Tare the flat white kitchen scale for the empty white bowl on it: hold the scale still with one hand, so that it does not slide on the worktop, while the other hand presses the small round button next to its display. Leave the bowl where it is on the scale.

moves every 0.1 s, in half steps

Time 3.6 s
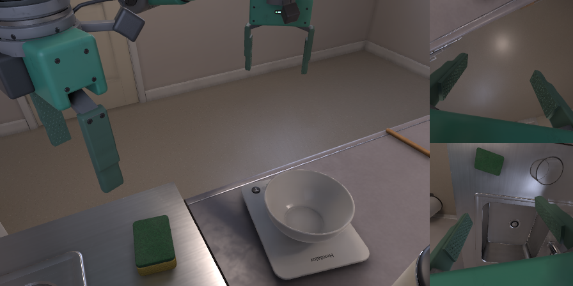C538 R461557317500600500572500431104e389514375 L529573408500600500403500523104e455542458

R500500500500500500460 L500500500500500500460
R509510513496506500460 L503508495502494496460
R522524533489516499460 L504520487504486491460
R533538550484524496500 L507532481504478487500
R539544557480528495500 L509538478502474483460
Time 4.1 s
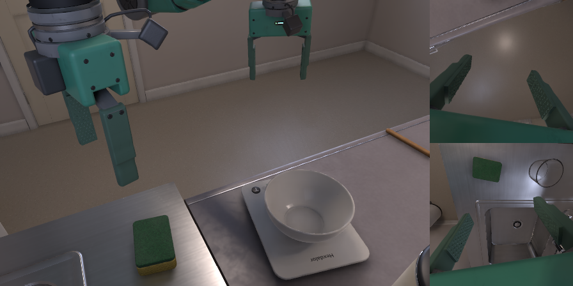C538 R465562324501600491563493422096e389520379 L530578405507600503401507511087e455546457

R542548559480530490460 L511540474500472482460
R543548557481530488460 L511538474497472483460
R543548553483530485460 L511536474493474483460
R543546553483530480460 L511536474489474481460
R544546551487530478460 L510536476487474482460
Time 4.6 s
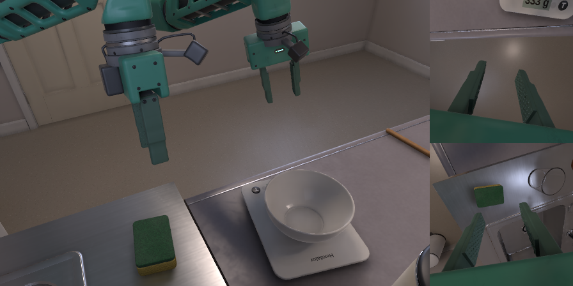C538 R476574338509596474538473411051e387535391 L533588398522598501403522487042e453555458

R543546548487528476460 L508536475486474484460
R542544545491526473460 L511532474484474483462
R542546545492524471462 L510532476483476485500
R541544543495524470500 L509532478479478488500
R542546541497524470500 L512530477477478488500
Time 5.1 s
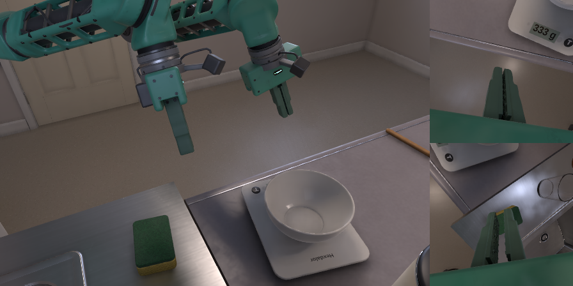C538 R487586350525590464508461408006e383546400 L535597392535593493412530462000e449561461

R540544540500522469500 L511530479477478488500
R539542537501522467500 L509528478476478490500
R539542537503520466500 L508526479475478492500
R539542535506518465500 L508526479474478494500
R538542532510518467500 L508526479474480494500
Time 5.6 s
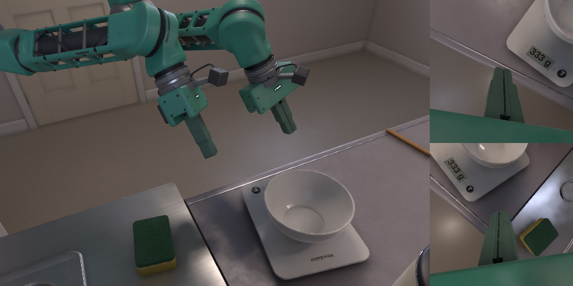C538 R498597360543581460481465408000e379553405 L538604386545588481424526440000e445564465

R536540531510516467500 L508526479473482496500
R536538531512516466500 L509526482473482496500
R534542530514514467500 L509524482470482497500
R536540527516514468500 L507524481470482498500
R534538526518512469500 L509520482471484499500
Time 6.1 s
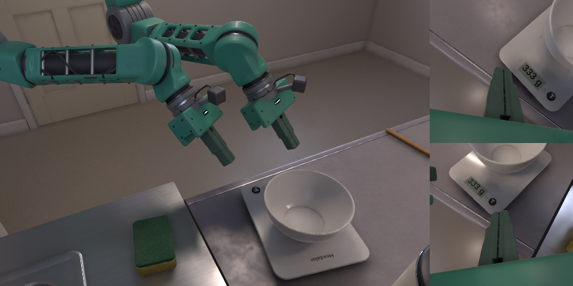C538 R507607367559572463461485409000e376558407 L540610381551580468436510424000e442566469

R529532523516510472500 L507518486476486499500
R524528519514506476500 L506516487479488501500
R516518512510504485500 L504512493487492500500
R506508505505502494500
R502500501
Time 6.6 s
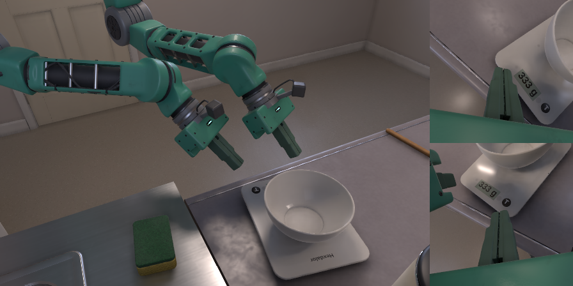C538 R511612371567566466455500410000e376560407 L541613379554575462442500418000e440567470

L500498500500500500500
hold
R501500498 L504502496
R512504490 L519510480
R522510482 L536518464
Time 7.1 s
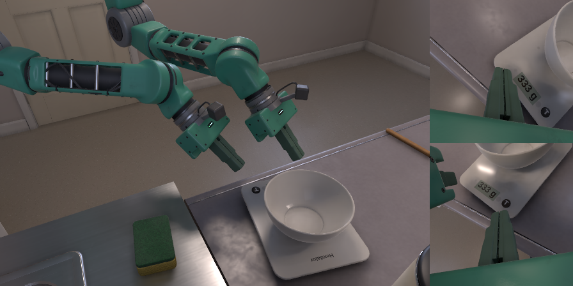C538 R512613370567566467456500410000e377560407 L543614377554575462442500418000e442567469

R529510477 L544524457
R528512480 L537530462
R524512483 L521532477
R521516484 L510526489
R519514485 L503520499
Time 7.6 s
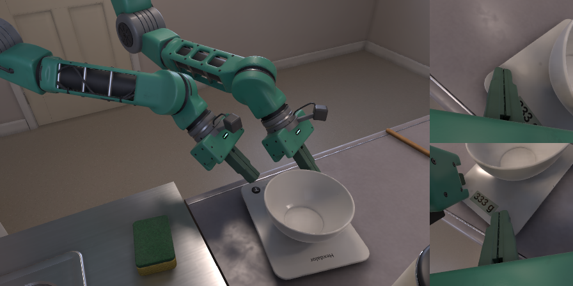C538 R519616365567566466456500410000e385556404 L550621370554575462442500418000e449568461

R514518489 L500516500
R510518494
R504520496
R501520498
R501516498
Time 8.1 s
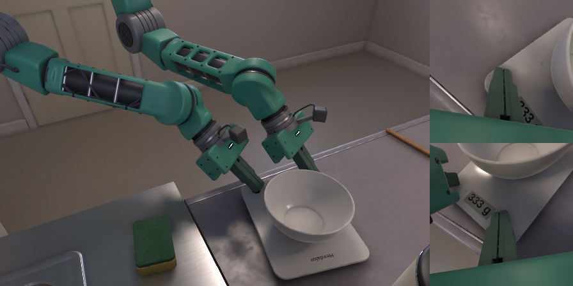C538 R521621363568566466456500410000e389553403 L550622370554575462442500418000e449568461

hold
R497508501
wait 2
R495490502500500500540
R487468503500500500540
R474444507500500500540
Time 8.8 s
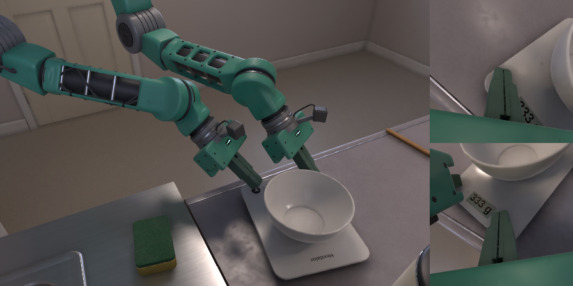C538 R520617364568565466456500410000e387555404 L550622370554575462442500418000e449568461

R464428509500500500540
R451430514500500500540
R444434514500500500540
R438440516500500500540
R438442516500500500540
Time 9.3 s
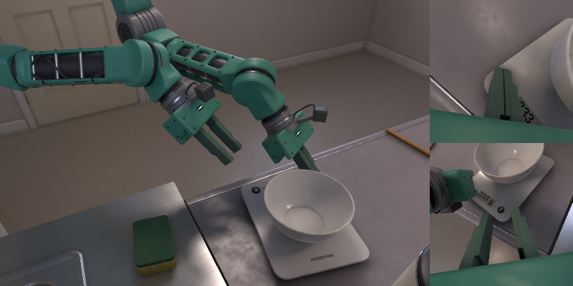C538 R506600368568565467456500410034e372560407 L550622370554575462442500418000e449568461

R441450515499500502540
R449458513499500502540
R460470509500500500540
R470478507500500500540
R483488503500500500539
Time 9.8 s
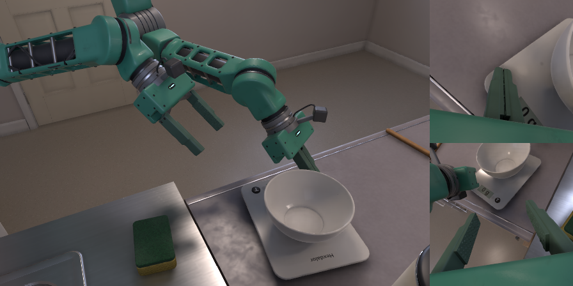C538 R495591371568565467456500410079e360562409 L550622370554575462442500418000e449568461

L499506502499500502540
L496490503499500502540
L495470506500500500540
L490440515501500498540
R500500500 L482424527500500500540
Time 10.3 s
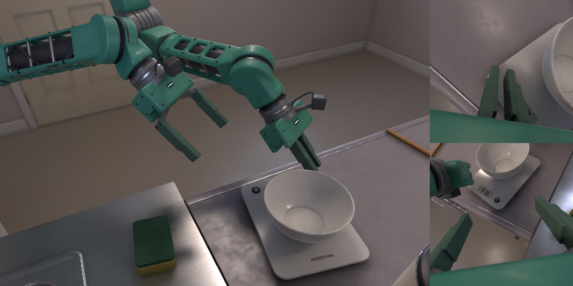C538 R495591370568565467456500410104e360563409 L549613372554575462442500418014e448568462

L472416538500500500540
L466420546502500501540
L465428548502500501540
L466436546500500500540
L472452538500500500540
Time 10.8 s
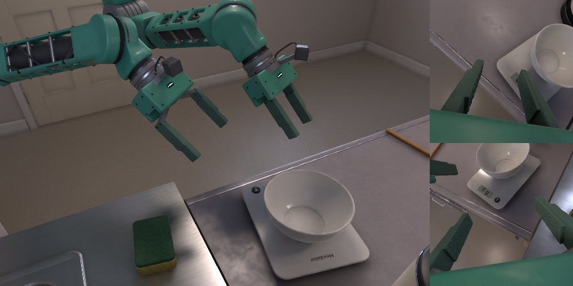C538 R495591370568565467456500410104e360563409 L540595383554575462442500418059e439565470

L480466528500500500540
L491482513500500500540
L497494505
hold
hold
